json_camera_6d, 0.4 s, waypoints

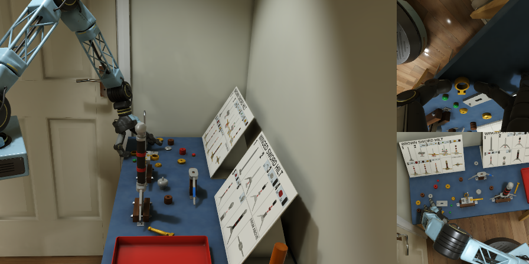R -278 95 1829, 21 96 19, 70 -28 65, 44, tips 0 -34 157, 30 124 158, 0 33 161, -30 122 159. Camera 791, 4 -93 -37
{"arm": {"position": [-0.278, 0.095, 1.829], "rotation": [-0.678, 0.006, 0.735, 0.704, -0.281, 0.652], "gripper": 0.044, "thumb": [0.000, -0.034, 0.157], "index": [0.030, 0.124, 0.158], "middle": [0.000, 0.033, 0.161], "ring": [-0.030, 0.122, 0.159]}}

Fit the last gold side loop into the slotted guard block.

{"arm": {"position": [-0.277, 0.096, 1.829], "rotation": [-0.677, 0.006, 0.736, 0.705, -0.282, 0.651], "gripper": 0.032, "thumb": [0.000, -0.028, 0.158], "index": [0.030, 0.125, 0.157], "middle": [0.000, 0.027, 0.161], "ring": [-0.030, 0.124, 0.157]}}
